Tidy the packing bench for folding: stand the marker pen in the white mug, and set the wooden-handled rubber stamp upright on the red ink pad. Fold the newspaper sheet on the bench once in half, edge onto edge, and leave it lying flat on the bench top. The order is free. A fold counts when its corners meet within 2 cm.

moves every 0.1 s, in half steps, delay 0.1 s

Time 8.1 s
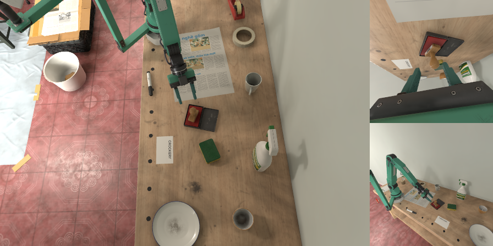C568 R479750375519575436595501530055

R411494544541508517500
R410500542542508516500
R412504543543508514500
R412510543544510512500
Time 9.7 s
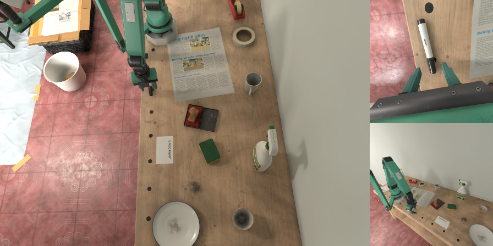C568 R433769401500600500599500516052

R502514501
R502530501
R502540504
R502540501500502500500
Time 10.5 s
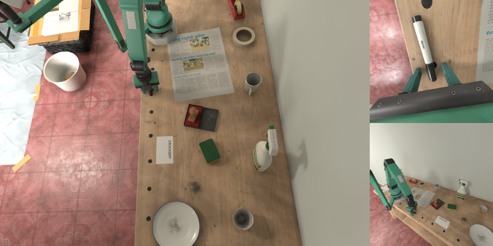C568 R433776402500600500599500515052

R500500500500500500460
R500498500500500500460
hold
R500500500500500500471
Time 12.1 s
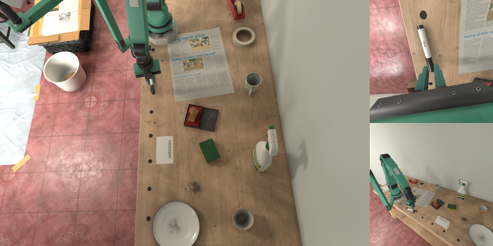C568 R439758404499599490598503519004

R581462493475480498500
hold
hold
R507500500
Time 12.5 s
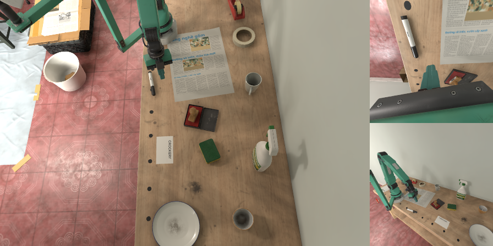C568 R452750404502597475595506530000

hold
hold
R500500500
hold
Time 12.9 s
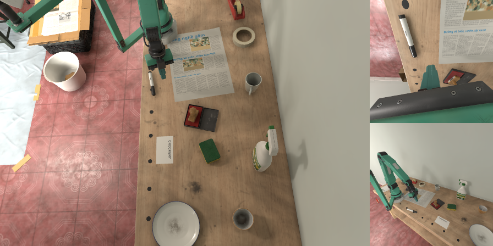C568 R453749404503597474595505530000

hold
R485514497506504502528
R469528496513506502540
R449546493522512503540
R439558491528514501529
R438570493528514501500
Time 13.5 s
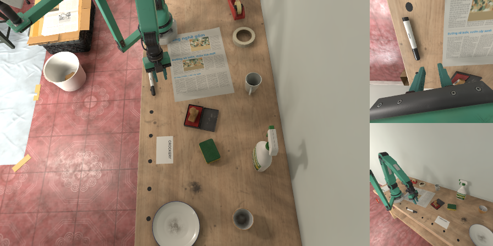C568 R449753403501598481596504527040

R442574493524512499500
R456574495519510500500
R469572496513508499500
R482564498507504500500
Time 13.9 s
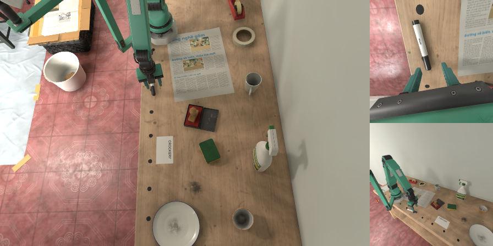C568 R439766402500600496598501520049

R489552498
R496532499
R498516499500500500500
hold
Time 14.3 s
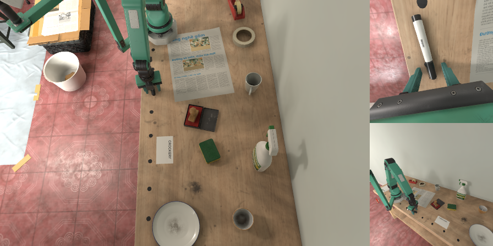C568 R436776401500600500598500518049

R500500500500500500460
R500498500500500500460
R500500500500500500460
R500500500500500500460
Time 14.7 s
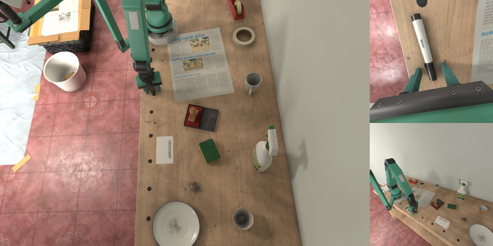C568 R436776401500600500598500518039

hold
hold
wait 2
R501472506497502501500
R505442511494502501500
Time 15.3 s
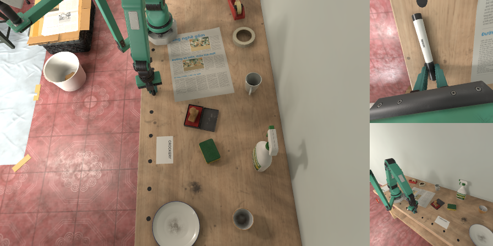C568 R436776401500600500598500518019

R519410515490498501500
R536396514484492502500
R563398510476486501500
R583410504469480499500
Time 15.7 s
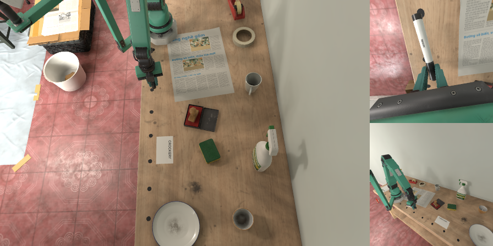C568 R440761404500600492598502520019

R602432498466476497500
R611452491467472495500
R619464487467472492500
R623470488465470491500
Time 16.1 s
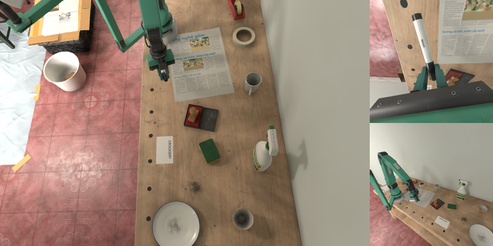C568 R455750403503597475595505532019

R626472487464472489500
R630472487465472484500
R632470489466472482500
R634470490467474481500
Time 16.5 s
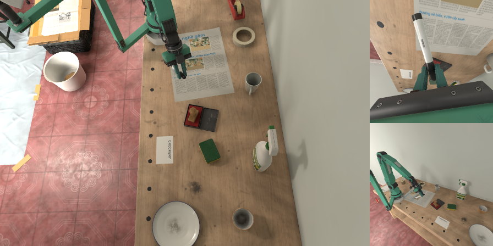C568 R478744400517588455588508548019

R636468489468474479500
R638468490468476476500
R640466491469476475500
R641464492468478472500
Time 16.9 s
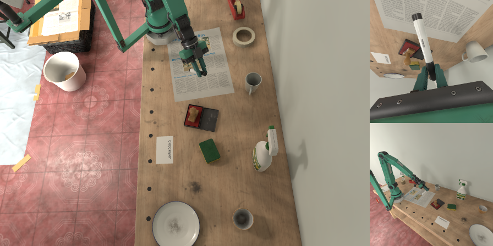C568 R501738398534574443580508559019

R641464492469478470500
R643464493470480469500
R643464493473480468500
R643464493474482466500
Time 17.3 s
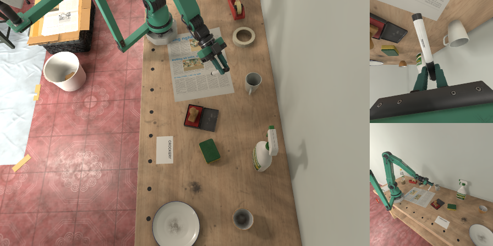C568 R522732397551558437574506566019

R643462493475482465500
R640462494475484465500
R629466496479486467500
R612472497481488471500
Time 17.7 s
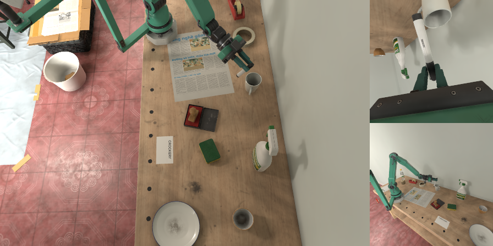C568 R549725395569533436567502574019

R575482499487492480500
R538492501
hold
hold
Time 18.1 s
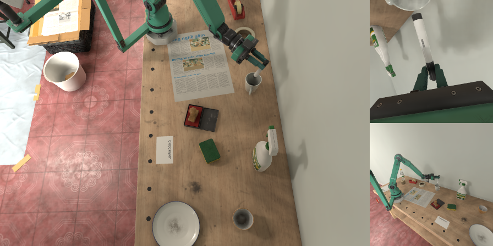C568 R561722395575521438564500577019

hold
R497528501
R497556501
R495584504
R495594504
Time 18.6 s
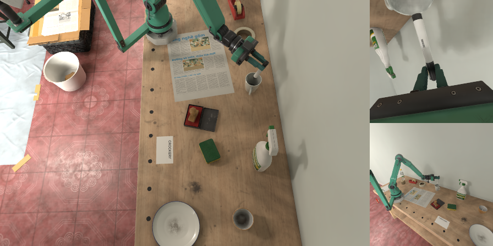C568 R561726395575521438564500577019

R494594506
R495586504
R495568504
R496552502500500500515
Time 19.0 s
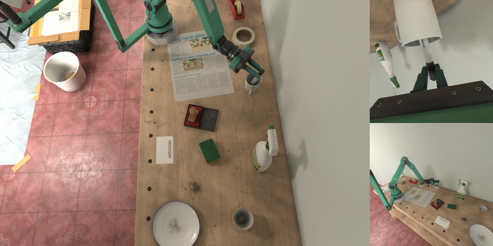C568 R560742396575521438564500577019

R499530502
hold
hold
R500500500
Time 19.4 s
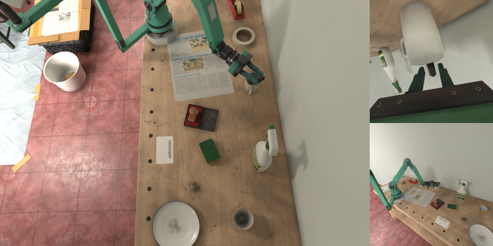C568 R560748396575521438564500577034

hold
hold
R485484512507500507503
R470468524512500515510
R453458536516498527500
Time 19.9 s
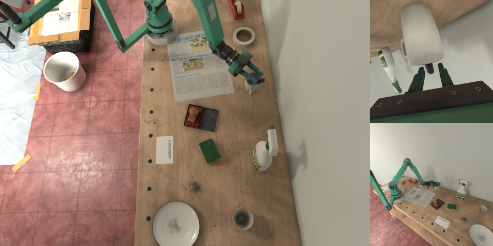C568 R559748397575522438564500577037

R443464544516498534507
R437478545514494540500
R435496544510492543508
R438510540508490543500
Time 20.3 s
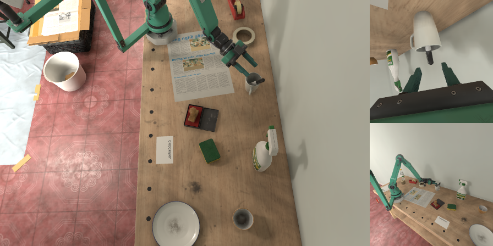C568 R550742404570541442562505578051

R439518539506488542508
R440520537506486542500
R439522539506484542508
R439520539509484542500
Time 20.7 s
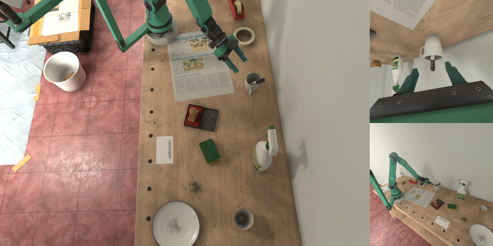C568 R539744411561560448554517583067

R439522539509482542508
R437520538510482540500
R437522538511482538507
R437520538511480538500
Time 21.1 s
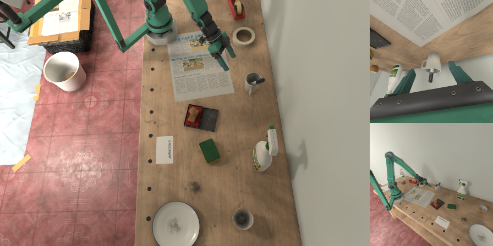C568 R528748418548576457539525589082

R436522539514480538508
R436522539515478536500
R436524539515478536507
R436526539517478535500
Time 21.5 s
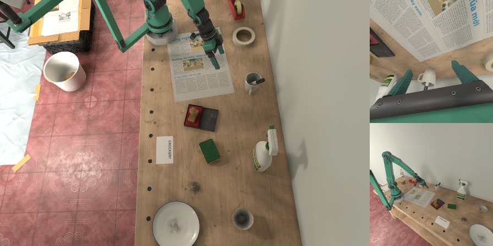C568 R517751425534589469523525594097

R435528541519478534505
R435532541521476533500
R434538543522476531500
R434552543524476530500
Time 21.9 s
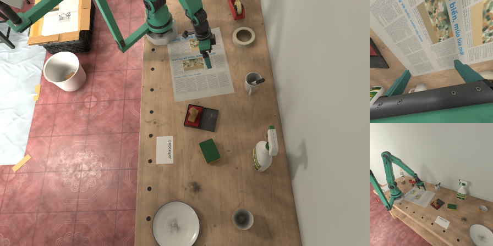C568 R506756432518597482504517598109

R435566541523478527500
R450576532520484520500
R468578520513490513500
R485568509507494507500
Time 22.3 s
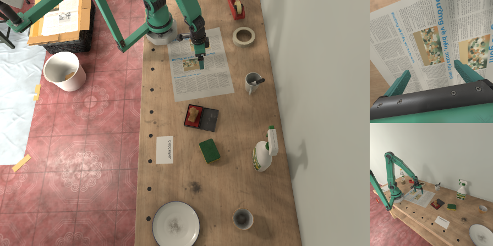C568 R495767439503600497489503599109

R492550504
R499528502
hold
hold
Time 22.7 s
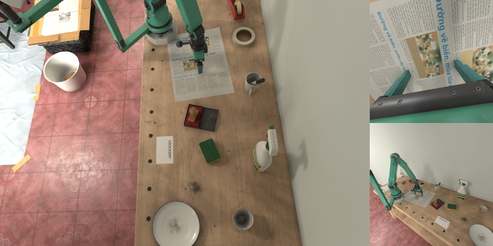C568 R493776440500600500487500599109

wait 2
R500506500500500500490
R500504500500500500490
R500506500500500500490
R500506500500500500490
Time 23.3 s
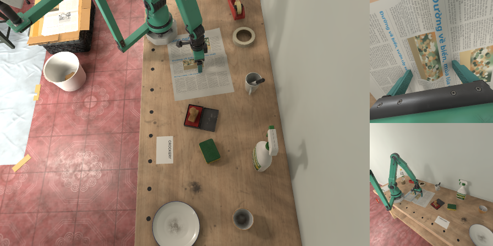C568 R493776440500600500487500599099

R499506502500500500490
R499506502500500500490
R499506502500500500490
R500506500500500500490
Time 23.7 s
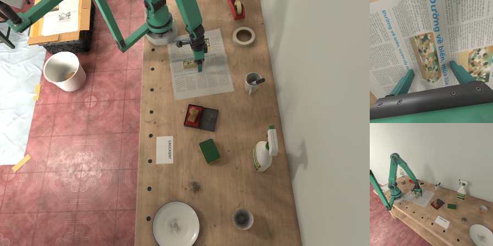C568 R493776440500600500486500599090

R500508500500500500490
R500508500500502500490
R499508502500502500490
R499508502500500500490
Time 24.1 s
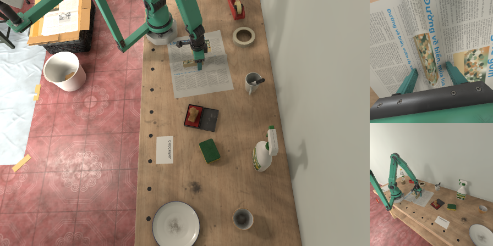C568 R493776440500600500487500599063

R499508502500500500493
hold
hold
R499502502500500500490
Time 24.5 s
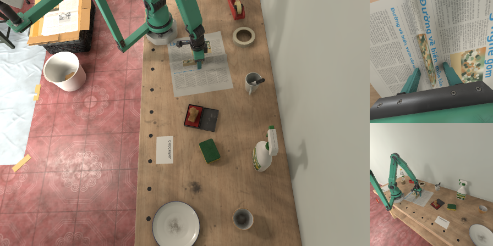C568 R493776440500600500487500599056

R499498502500500500490
R500494500500500500490
R500490500500500500490
R501488498500500500490
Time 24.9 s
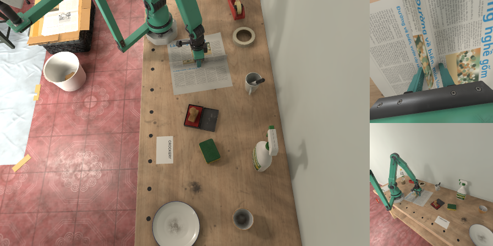C568 R493776440500600500487500599036

R500486500500500500490
R500488500500500500490
R500488500500500500490
R500490500500500500492
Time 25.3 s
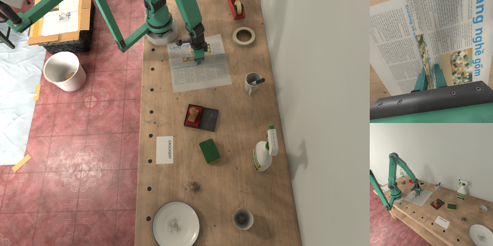C568 R493774440500600500487500599016

R500492500500500500492
R500494500500500500495
hold
hold
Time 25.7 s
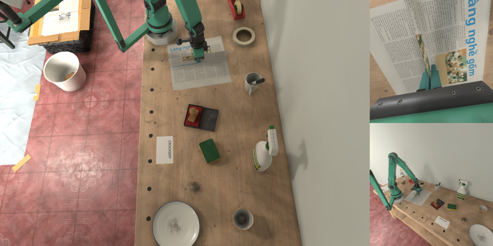C568 R493772440500600500487500599001

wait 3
R500472500
R500440500
R501404498
R500384500
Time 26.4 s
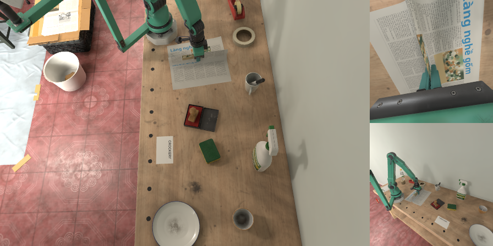C568 R493770440500600500487500599001

R500372500502498501500
R496370502503494502500
R491376506506482506500
R486390510511470509500
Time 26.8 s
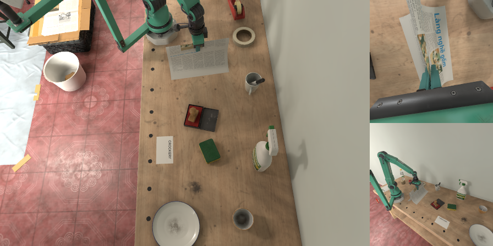C568 R493747440500600500485500599001

R482416512517464511500
R481442511520462513500
R480468513523464515500
R478486515526466515500
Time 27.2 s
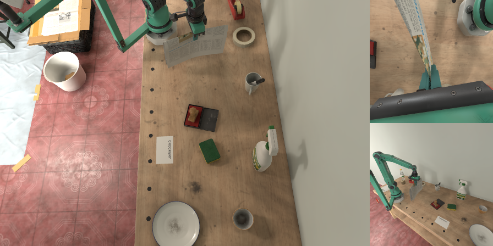C568 R490730442493599508467491594001

R477498516530468517500
R477508516532470516500
R477514516534474518500
R477518516535476516500
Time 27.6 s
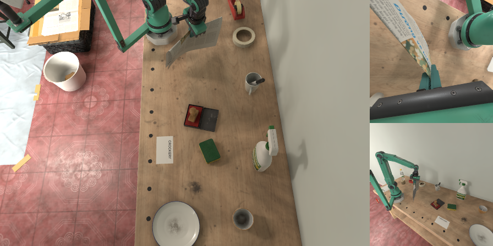C568 R486729444481596522451471582001

R480518513530480513500
R483516511525486509500
R490510508514492507500
hold
